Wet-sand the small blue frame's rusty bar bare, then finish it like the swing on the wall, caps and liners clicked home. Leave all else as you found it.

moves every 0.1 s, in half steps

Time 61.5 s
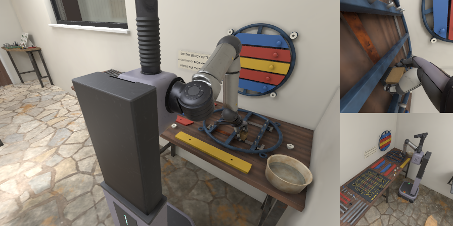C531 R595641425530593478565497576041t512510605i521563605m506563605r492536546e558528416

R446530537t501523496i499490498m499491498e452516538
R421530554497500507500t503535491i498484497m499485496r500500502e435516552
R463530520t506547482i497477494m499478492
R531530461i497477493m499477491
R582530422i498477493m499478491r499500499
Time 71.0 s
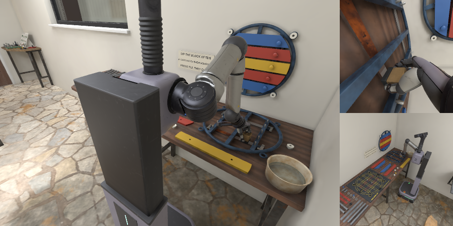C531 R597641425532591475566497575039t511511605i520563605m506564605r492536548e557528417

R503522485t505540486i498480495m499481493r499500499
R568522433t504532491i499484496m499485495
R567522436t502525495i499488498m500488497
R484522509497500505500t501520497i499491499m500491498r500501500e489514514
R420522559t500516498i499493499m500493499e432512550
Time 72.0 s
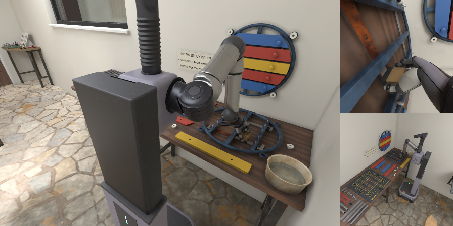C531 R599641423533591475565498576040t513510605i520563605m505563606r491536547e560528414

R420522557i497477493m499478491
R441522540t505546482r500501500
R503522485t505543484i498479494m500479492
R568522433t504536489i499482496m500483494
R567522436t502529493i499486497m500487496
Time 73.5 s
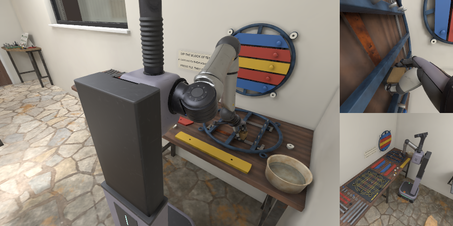C531 R593641427533591474566497575039t511511605i521563606m505564605r492536548e552528419

R570522433t505537488i498482495m500482494
R567522436497500505500t503530493i498486497m499486496
R484522509t502523495i499490498m499490497
R420522559497500505500t501518497i499492499m499492498e430514550
R441522540t501515498i499493499m500493499e462512532
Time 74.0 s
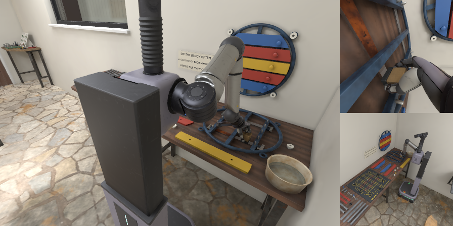C531 R599641423534590474566497575041t512511605i520563605m505564605r492536547e555528418

R498522490
R551522447t503522496i499490498m500490497
R567522436t503532492i499485497m500485495r499499501
R553522447t505544484i498478494m499479492
Rt505547481i497477493m499478491r500500501
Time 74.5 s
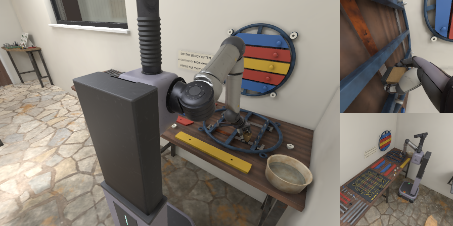C531 R600641422534590474565498576040t512511605i521563605m506563605r491535547e559529415

Rr500501500
Rt504544484i498479494m499479492
R504522491t503539487i499481495m499482494
Rt502531492i499485497m499486496
R494520499t501523495i498490498m500490497r500501500
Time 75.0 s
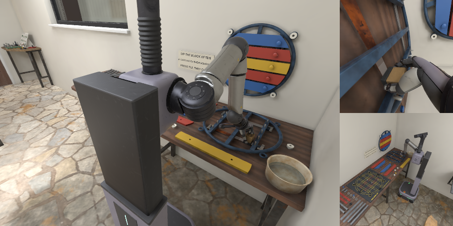C531 R601641420534590474565497576040t512511605i521563605m505563605r492536547e561529414

R471514520t501517498i499493499m500493499
R458500533t501515498i499494499m500494499
R461476530t501514499r499500500
R477446517t502518498i499492499m500492498r499499501
R498410500t502527494i499488497m499488496r500499502
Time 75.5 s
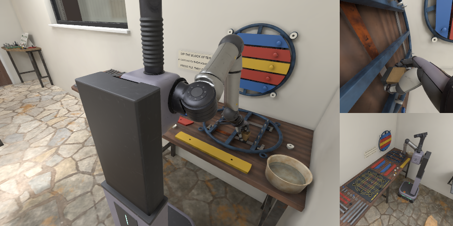C531 R597639424532591473566500575041t512510605i520564606m506564606r491536547e555525416

R514396477t504539488i498481496m499482494
R537408448503500504500t504544484i498478494m499478492
R557436415503500505500r500500499
R577464383505498507500t504541485i498479494m499479492
R580484358505498507500t504536489i498482496m499482494
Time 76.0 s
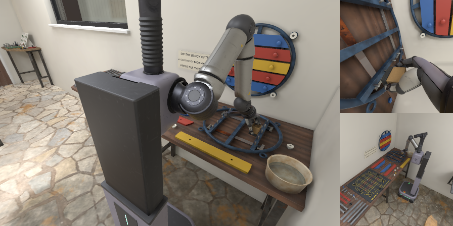C531 R604623413530592474565500576040t512512605i521563606m505564606r492536548e558510400

R570494337505498507500t502529493i498486497m500486496r500501499
R547496326505498507500t502522496i498489498m500489497
R521496320505498507500t501518497i499491499m500491498
R501498333505498507500t501515498i499493499m500493498e512498336
R492500359t501513498i499494499m500494498e498500388
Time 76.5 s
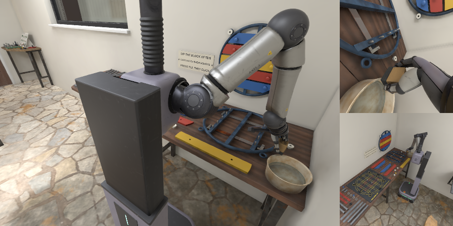C531 R615621380526594479564500577041t512511605i520564606m506564606r492537547e571508363

R490502396501498504500t501517498i499491499m500492498r500499501e494500438
R492500438t502526494i499487497m499487496e497500472
Rt503539488i498481495m499481494e498500490
Rt505546482i498477493m499477491
R500498498t505544483m499478492
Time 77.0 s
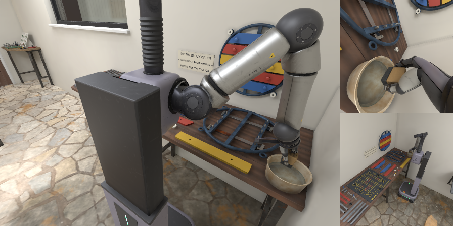C531 R613622367524595480564500577040t511511605i520563606m506564606r492536548e570508355

Rt505542485i498479494m499479492
R500498500500500500500t504537488i497482495m499482494r500501499
Rt503530493i497486497m499486496
Rt503523495i498489498m499489497
Rt502518497i499491499m499491498
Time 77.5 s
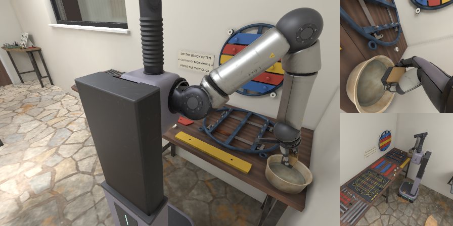C531 R613622366524595480564500577040t512511605i520564606m506564606r492537547e570508355

R498510502t501514498i500493499m500493498e512510510
R498538500e534534528
R498568500502500502500t501519497i499491498m500491497r500499501e554558528
R498588500t502528494i498487497m499487496e565578518
R498588500t504539488i498481495m499481494e558580503
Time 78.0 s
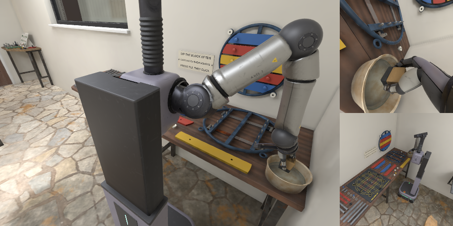C531 R614630367523595480564500577041t512510605i520563606m506564606r492536547e576515359

R498568498500500500500t505546482i497477493m499478491e542564496
R496532501t505545483m499478492e520532496
R496484501t505542484i498479494m498479492r500500499
R496444503t504539487i498481495m498481494
R498420502t503532491i499484496m499485495
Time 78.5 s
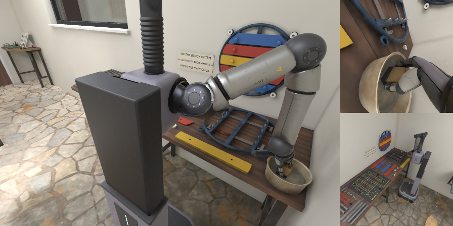C531 R613635366523595481564500577040t512512605i520563606m505564606r492536547e580519359

R500416508t502525495i499488498m500488497r499501499e448430527
R501426526500502498500t502520497i499491499m500491498e452442546
R501444557497504496500t501516498i499493499m500492498
R506464601497506495500t501514498i499493499m500493498
R501482638495506495500r500499501
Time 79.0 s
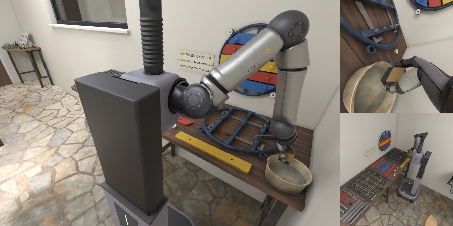C531 R614622373525595479565500576041t512510605i520564606m506564606r491537546e571508369

R490494665495506495500t502522496i499490498m499490497r501499502
R470500677495506493500t503534491i499484496m499484495e437512663
R446502678495506493500t505545482i498477493m499478491r500500501e409516667
R427506667496506493500t505546481m499477491
R419520645497508495500t505545483m499478492r500500499
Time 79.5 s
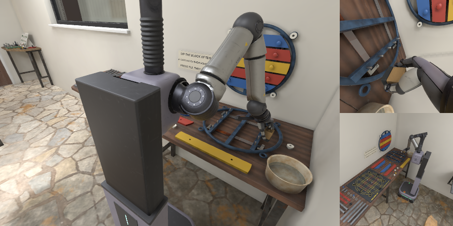C531 R609621406528593475568500573039t512512605i521563606m505564606r491536548e557510401

R425542615497506495500t504542484i497479494m499479492
R445572574t503536489i498482496m500483494
R467590541t502528493i499487497m500487496r500501499
R485588517t502522496i499490498m500490497
R497578505t501517497i499492498m499492498
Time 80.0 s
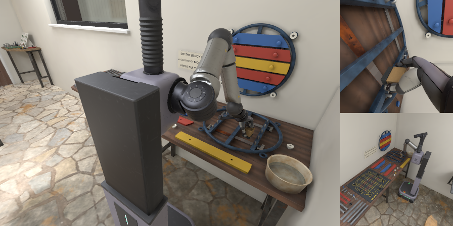C531 R599634422529592472570499571040t512511605i520564606m506564606r492537547e546523420

R501564496t501514498i499493499m499493498
R485552507
R440536547t501522496i499490498m500490497r500499501e478526523
R420528559t503534491i498484496m500484495r500499502e484508511
R460526526t505546482i498477493m500478491e541500480
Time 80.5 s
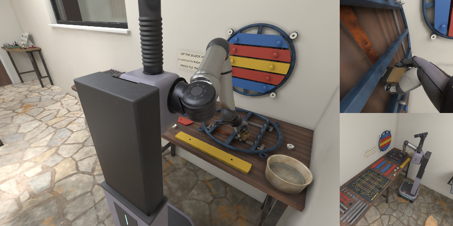C531 R594641426531591473570496571041t511511605i520564605m505564605r492536547e546530424

R527526472t506547481i498476493m499477491r499500500e592504451
R581526427t506546481e622510429
R573526435t506544483i498478494m499479492
R482526512t504538487i498482495m500482494
R416526559t502530492i498486497m500486496r500501500e446510537
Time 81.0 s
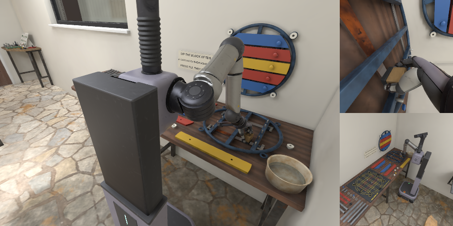C531 R600641422532591473570496571040t512511605i520563605m505564605r492536547e557529417

R439526541t502523495i499489498m500490497e479510518
R503526485t503518497i499492499m500492498e544512477
R572526433t503515498i500493499m500493498e592514441
R569526435t501515498
R484526509t500520497i499491499m500492498r499500502
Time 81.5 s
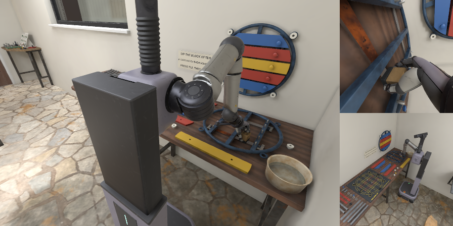C531 R599641423532591473569496572041t513510605i520563605m505563605r492536546e560529415

R418526559t502531493i498486497m500487496
R441526540t504544485i498479494m499480493
R503526485t507547481i498477493m499477491
R572526431t507545482m499477491
R568526433t506543484i498479494m499479492r500500499
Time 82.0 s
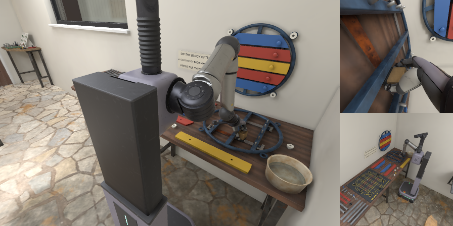C531 R596641425532591474570496572039t511511605i521563606m506564605r491536547e557529417

R484526509t504538488i498482495m499482494
R418526559t503530492i498486497m499486496e434512550
R439526541t503524495i498489498m500489497
R503526485t503519497i499492499m500491498
R570526431t503515498i500493499m500493498
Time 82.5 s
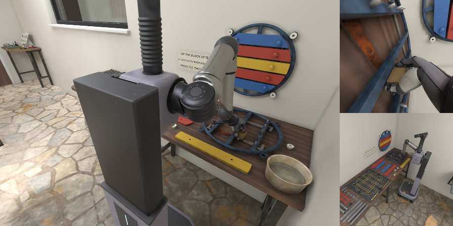C531 R594641427532591474570496571041t511511605i520564606m505564606r492536547e554529419

R569526435t502514499i500494499m500494499
R482526510t501518498i499492499m500492499r499500501
R418526559t502527495i499488498m500488497r500500502
R441526540t504540487i498481495m499482493
R498526490t506546482i498478493m499478491
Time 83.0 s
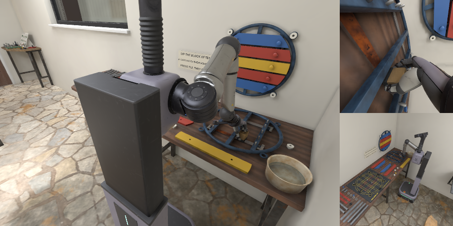C531 R594641427532591474570496571040t510511605i520563606m505564606r492536548e553529419

R551526447t506543484i498479494m499479492
R567526436t505540487i498481495m500481493r499500499
R555526446t505536489i498483496m500483494
Rt503528493i498487497m499487496r499501500
Rt502522495i499490498m499490497
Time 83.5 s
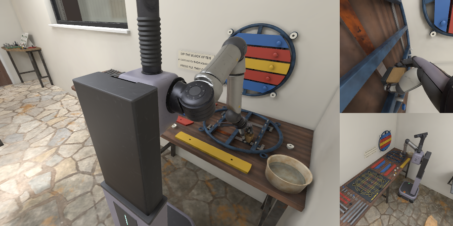C531 R601641420532591473570496572040t512510605i520563606m506563605r492536546e560529415

Rt501518497i499493499m499493498
Rt501515498i499494499m500494499
Rt501519497i499492498m500492498
R480526512t502527495i499488498m499488497r500500502e498514509
R424526560t503538489i498482496m499483494e444514546
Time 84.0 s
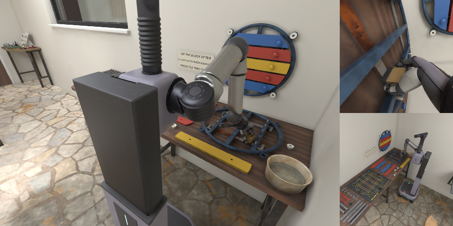C531 R602641420532591473570496571041t512510605i520563605m506564606r492536546e561529414

R399526579t505547482i497477494m499478492r500500501e422514558
R441526542t506545483e465514531
R512526479t507542485i498479494m499479492e534516485
R577526428t506538488i499481495m499481494r499500499e587518446
R572528431t504531492i499485496m499485495e575516455
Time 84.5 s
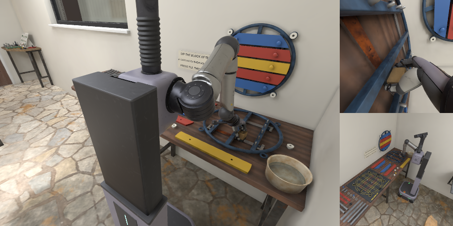C531 R596641425532591474570496572040t511511605i520563606m505563606r492536547e556529417

R483526507t503524495i499489498m500489497e491514514
R418526559t502520497i498492499m500492498e432512550
R439526541t502516498i499493499m500493498
R503526485t503514499i499494499m500494499
R570528431t503517498i499492499m500492498
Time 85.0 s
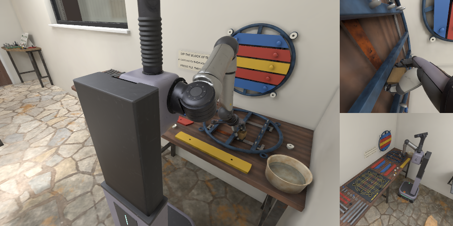C531 R593641427532591474570496571041t510510605i520564606m505565606r492536547e554529419

R569528435t503525495i499488497m499488496r499500501
R482526510t503537489i498483495m499483494r500500502
R418526559t505547481i498477493m499478491
R441526540r500500501
R503526485t507545483r499500499
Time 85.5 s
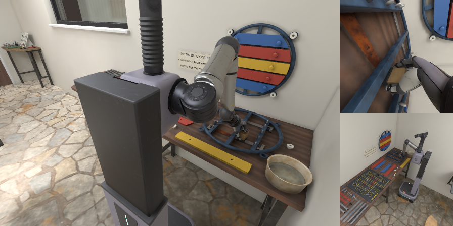C531 R594641427532591474570496571039t509512605i521563605m505564606r492536548e552529420

R570526431t507541486i497480495m499480493
R566528434t505534490i497484496m499484494
R482526510t503527494i498489498m499488497e494514511
R418526559t502521497i499491499m499491498
R441528540t502517498i499493499m500493499
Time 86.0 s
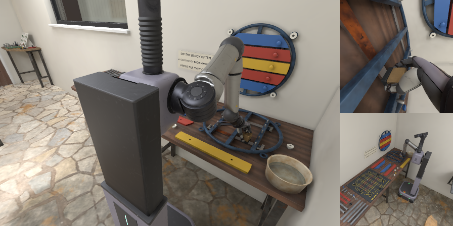C531 R597641425532591474570496571041t511511605i520563606m505564606r492536547e555529418

R505526485t503514498i499494499m500493498
R572528431t503513498m500494498
R569528435t502517498i500492499m500492498r499500501
R482526510t502528494i499487497m499488496r500500503
R416526559t503541487i498481495m499482494
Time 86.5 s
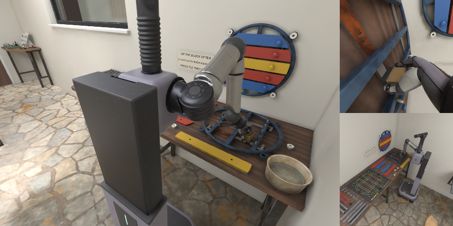C531 R600641422532591473570496571041t512510605i520563606m505564606r492536547e559529416

R439528541t505547481i497477493m499478491r500500501
R503526485r499500499
R570526429t508544484i498478494m500478492e589516446
R568526433t506540487i499480495m499480493e578516452
R481526508t504533491i499484496m499484495r499501499e490514512
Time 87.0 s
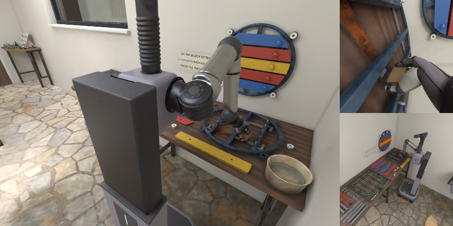C531 R599641423532591473569496572040t511511605i520563606m506564606r492536547e559529416

R418528557t503526495i498489498m499488497e430514550
R439528541t502520497i498491499m500491498e460514534
R503526485t503516498i499493499m500492498e527518491
R570528431t503514498i500494499m500493498e588520448
R568528433t502516498i500493499
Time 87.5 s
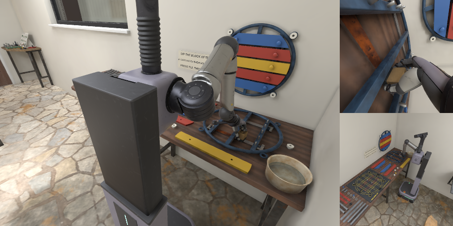C531 R596641425532591474570496572041t512510605i520563606m506564606r491536546e556529418

R481526508t501524496i499489498m499490497r500499502
R418526559t502536490i498483496m499484495
R441528540t505547481i497477493m499478491
R503526485t507546482r499500500
R570528431t507543484i498479494m499479492
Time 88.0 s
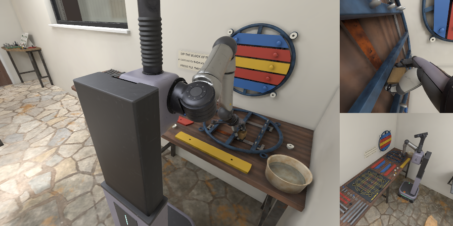C531 R594641427532591474570496571040t510511605i520563606m505564606r492536548e553529420

R568528433t506540487i498481495m499481493r499501499
R483526507t503533491i498484496m499484495
R418528557t502526495i498488498m500488497e449512539
R441528540t502520497i499491499m500491498e483512518
R503526485t503516498i499493499m500492498e544514475
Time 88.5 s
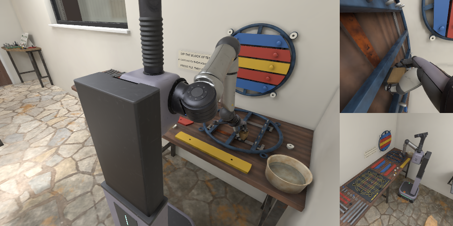C531 R594641427532591474570496571041t510511605i520564606m505564606r492537548e553529419

R572528431t503514498i499494499m500493498e590516441
R569528435i499493499e574516453
R482526510t501522496i499490498m499490497r500499501e491514514
R416528559t502534491i498484496m499485495r500499502e435514552
R439528541t505546483i498478493m499479492e462516536
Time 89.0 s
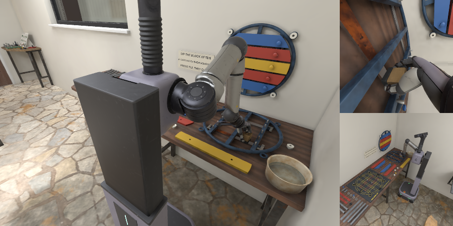C531 R597641425532591474570496571041t510510605i520563606m505564606r492536548e557528417

R503526485t507547481i498477493m499477491r499500500e525516491
R570528431t507546482m499478491e580518450
R568528433t506543484i497479494m499479492r499501499e571518455
R481526508t504536489i497483496m500483494e489516514
R418528557t503528493i498487497m500487496e435514552
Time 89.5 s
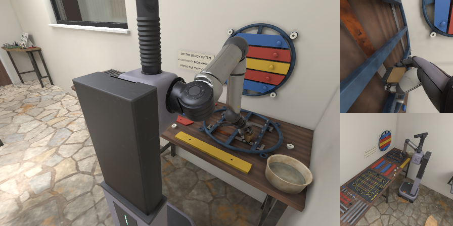C531 R600641422532591473570496571040t511511605i521563606m505564606r492536547e560529414

R440528538t503522496i499490498m500490497r500500499e462514536
R498526488t503517498i499492499m500492498e519516494
R549528448t503515498i499494499m500493498e564518463
R564528434t502514499m500494499r499500500e571516455
R555528446t501519497i499492498m499492498r500500502e555516467
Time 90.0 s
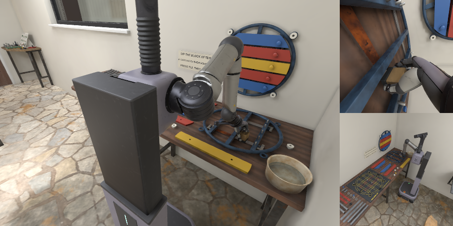C531 R598641424532591474569496572042t513509605i520563606m506563605r492536546e559529415

R533528463t502530493i498487497m499487496e535516481
Rt504543485i498480494m499481493e522516489
Rt505547481i497477493m499478491
Rr499501501
Rt504545483i498478494m499479492
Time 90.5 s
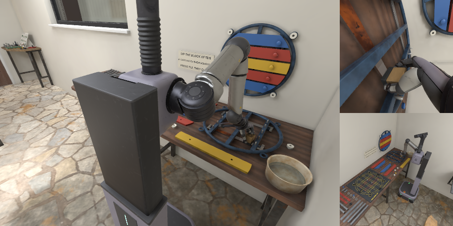C531 R602641420533591473570496572040t513511605i519563605m505563605r492536546e562529413

R480528512t503539487i499481495m500482494
R425526562t502532492i499485497m500486496
R398528579t501525495i498488498m500489497r499500500e423514562
R441528542t502520497i499491499m499491498e466516533
R512528479t502516498i499493499m500492498e536516485
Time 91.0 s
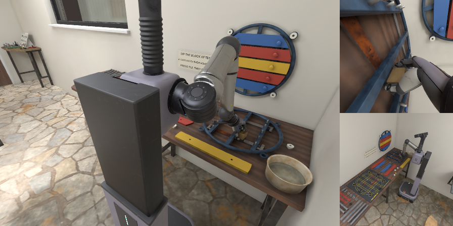C531 R593641427532591474570495571041t511511605i520564606m505564606r492536547e553528419

R577528428t502514498i500494499m500493498e585518446
R572528433t501518498i499492499m500492498r500500501e573518455
R484528509t501528495i499488498m499488497r500500502e489516514
R418528559t503540487i498481495m499482494r500500503e435514552
R441528540497500507500t505547481i497477493m499478491r499500502e464514534
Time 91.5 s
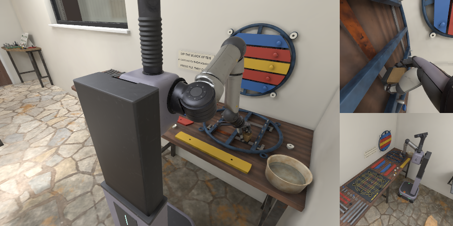C531 R597641425532591474570495571040t510511605i520563606m505564606r492536548e556529417

R503528485t506546482i497478493m499478491r499500500
R570528431t506542485i498479494m499479492r499500499
R567528436t505538487i498481495m499482493
R483526507t503530492i499486497m500486496
R418528557t502524495i499489498m500489497r500501500
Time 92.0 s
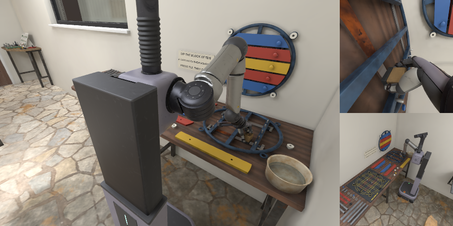C531 R600641422533591473570496571040t512511605i520563606m505564606r492536547e560529415

R441528540t502519497i499492499m500492498
R503528485t503515498i499493499m500493498r499500499
R570528431t503513499i499494499m500493499
R568528433t502515498m500493498r499499500
R481526508t502523496i499490498m499490497r500500502e492514512
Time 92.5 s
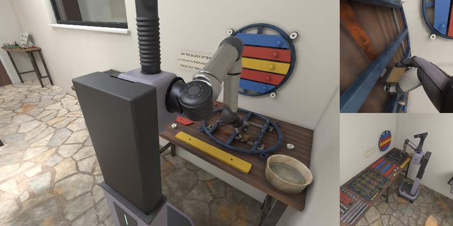C531 R598641424533591473570496572042t512509605i520563606m506564606r492536546e560529415

R418528559t503536490i498484496m499484495e438512547
R441528540t505547481i497477493m499478491
R503528485t507547481m499477491r499500499
R570528431t507544483i498478493m499478491
R566528434t506541485i499479494m499480492
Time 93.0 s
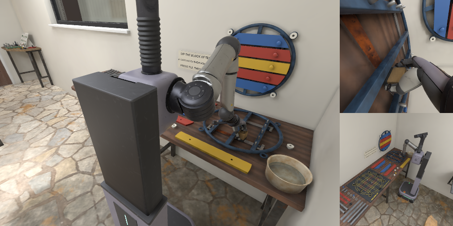C531 R596641425533591473570496572040t511511605i520563606m505564606r492536547e557529417

R481526508t504535490i499483496m499483495
R418528559t502527494i499488498m499488497
R441528540t502521496i498491498m499491497
R503528485t503517498i499493499m500492498r499500499
R570528431t503514498i499493499m500493498
